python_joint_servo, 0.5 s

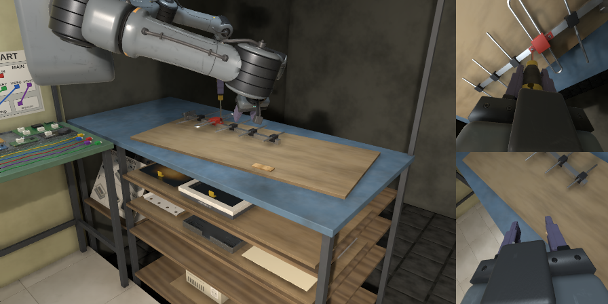R joints 70 23 -85 88 -47 5 58, 501 91 212, 0 71 -71, 100 0 0, 50. L joints 92 44 -123 37 -71 26 -110, 567 574 195, 0 0 -100, 31 95 0, 33. Torso joints 588. Base. Camera 66 -1032 568, 29 88 -38, 95 -32 0
right.servo_j([1.225, 0.403, -1.481, 1.531, -0.817, 0.081, 1.021])
right.gripper.move(0.050)
left.servo_j([1.610, 0.761, -2.150, 0.652, -1.238, 0.450, -1.923])
left.gripper.move(0.033)
torso.move(0.588)
base.move(0.000, 0.000, 0.000)

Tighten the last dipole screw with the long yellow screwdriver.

right.servo_j([1.224, 0.402, -1.482, 1.529, -0.816, 0.081, 1.019])
left.servo_j([1.546, 0.751, -1.984, 0.557, -1.317, 0.354, -0.930])
left.gripper.move(0.023)
torso.move(0.589)
